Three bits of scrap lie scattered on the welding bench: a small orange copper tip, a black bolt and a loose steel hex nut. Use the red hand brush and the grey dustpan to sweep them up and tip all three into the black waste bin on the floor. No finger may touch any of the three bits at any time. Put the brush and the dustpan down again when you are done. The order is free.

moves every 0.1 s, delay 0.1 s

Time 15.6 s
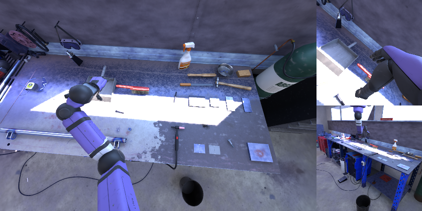C569 R415637326490599509494490599093t515490622i521603619m504605623r487605619l472601598e454618232 E505569

hold
B504500500
B516500500
B531500500
B544500500
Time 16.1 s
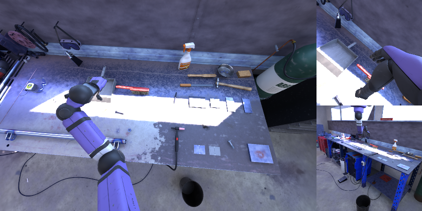C569 R415638325490599509494490599093t515490622i521603619m504605623r487605619l472601598e453617230 E505569

B554500500
B559500500
B559500500
B554500500
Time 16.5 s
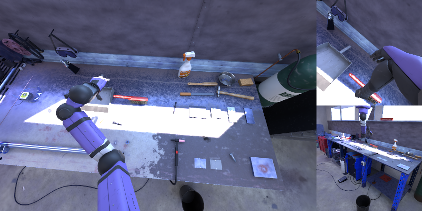C569 R415637326490599509494490599093t515490622i521603619m504605623r487605619l472601598e453618228 E505569

B545500500
B533500500
B518500500
hold
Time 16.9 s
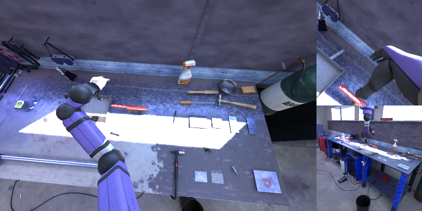C569 R415637326490599509493490599093t515490622i521603619m504605623r487605619l472601598e454618230 E505569

hold
hold
hold
hold
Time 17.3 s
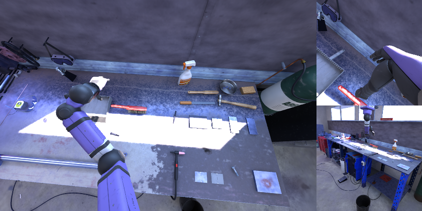C569 R415637326490599509493490599093t515490622i521603619m504605623r487605619l472601598e454618232 E505569

R505503503501501500500t500504500i500496501m500496500r500496500l500497502
R511507507501502500500t500512500i500489503m500488500r500488500l500492504
R519513510502503499500m500488500l500491504
R525518514503504499500t500510500m500490500r500490500l501493503
R532524515504505500500t500505500i500495501r500496500l501500500
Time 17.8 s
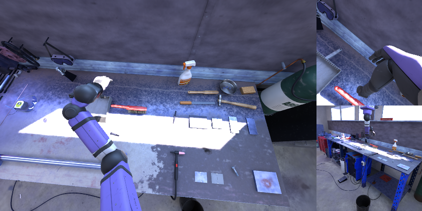C569 R419640328491599511496488599080t515500622i521594622m504595623r488595620l472595602e457620231 E505569

R536528516504506502500i500495501m500499500r500497500l500498501
R536532512504505503500t501511500i500491501m500498500
R535535508505504505500t500501500i500498500m500499500
R533539502504504507500i500502500
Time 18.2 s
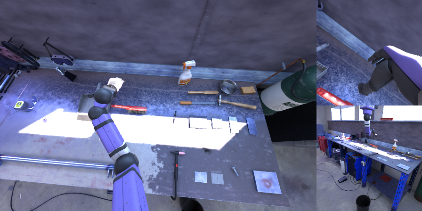C569 R433652335490598517504483599068t515507622i521588623m504591623r488591620l472591603e468627227 E505569

R530541495503503509500
R524541488501501511500
R520541480499501513500i500501500
R514536477498500514500
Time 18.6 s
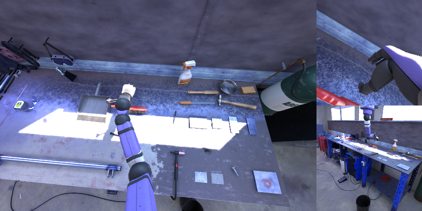C569 R445669334479596521510481598069t515506622i521590623m504590623r488590620l472591604e481636217 E505569

R509530476498500512500
R505520482498500509500
R502513487498500506500
R501506495499500503500
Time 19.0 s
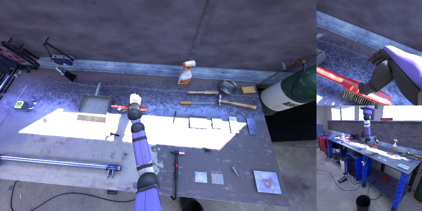C569 R449681324464591518513486598070t515505622i521590623m504590623r488590620l472591604e489640207 E505569

hold
hold
hold
R500506499
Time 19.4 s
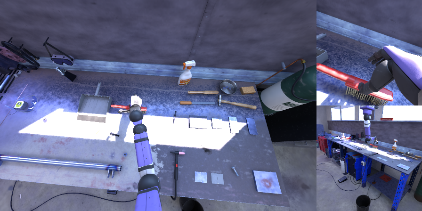C569 R449683323461591517513487598070t515505622i521590623m504590623r488590620l472591604e490641206 E505569

R500514499
R500521498
R499523499500500501500
R500522499
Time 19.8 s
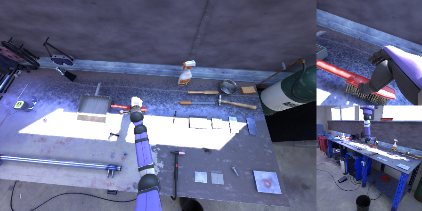C569 R449688322461591517513487598070t515505622i521590623m504590623r488590620l472591604e490641206 E505569

R500519499
R500515499
R500512500
R500510501
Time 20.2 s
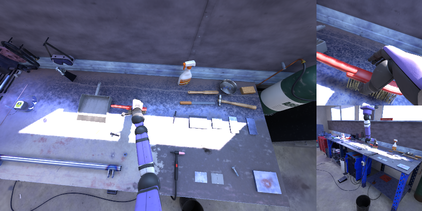C569 R449697322460590517513488598070t515505622i521590623m504590623r488590620l472591604e489640206 E505569

R500509500
hold
hold
R500500500
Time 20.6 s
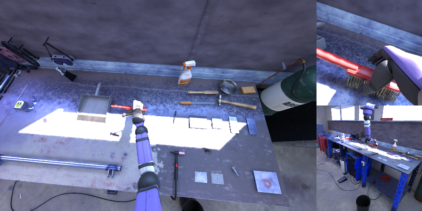C569 R449700322460590517513487598070t515505622i521590623m504590623r488590620l472591604e489640207 E505569

hold
Rt500504500i500496500m500496500r500497500l500499500
Rt500505500i500495500m500495500r500496500
Ri500494500m500495500r500496500
Ri500494500m500495500r500496500l500502500
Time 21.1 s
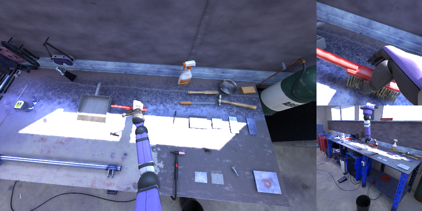C569 R449700322460590517513487598062t515509622i521586623m504586623r488587620l472590604e489640207 E505569

Rt500502500i500493500m500495500r500496500l500503499
Ri500493500m500495500r500496500l500501500
Rt500502500i500494500m500495500r500495500l501497501
Rt500503500i500495500m500495500r500495500
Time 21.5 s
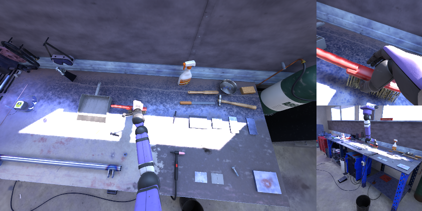C569 R449700322460590517513488598053t515511622i521578623m504580623r488583620l472592603e489640207 E505569

Rt500504500i500495500m500495500r500495500l500496501
Rt500504500i500496500m500495500r500495500
Rt500504500i500496500m500495500r500495500
Rt500504500i500496500m500495500r500494500l500501500
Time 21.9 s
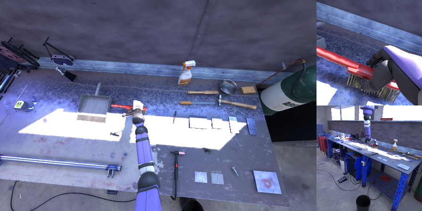C569 R449700322460590517513487598043t515515622i521572623m504574623r488576620l472587605e489640207 E505569

Rm500495500r500494500l500502500
Rt500504500i500496500m500495500r500494500l500501500
Rt500505500i500496500m500495500r500494500l500497501
Rt500505500i500501500m500495500r500494500l500496501
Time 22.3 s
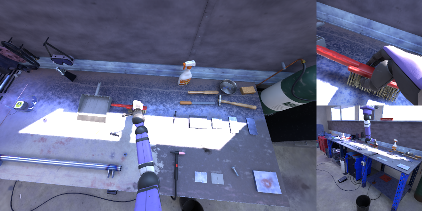C569 R449700322460590517513487598034t515519622i521567623m504568623r488569620l472588605e489640207 E505569

Rt500501500m500495500r500494500l500496501
Rt500502500i500499500m500499500r500495500l501495501
Rt501518495i499490498m500495498r500496499l501488502
Rt503534487i499481495m500492496r500495498l500481502
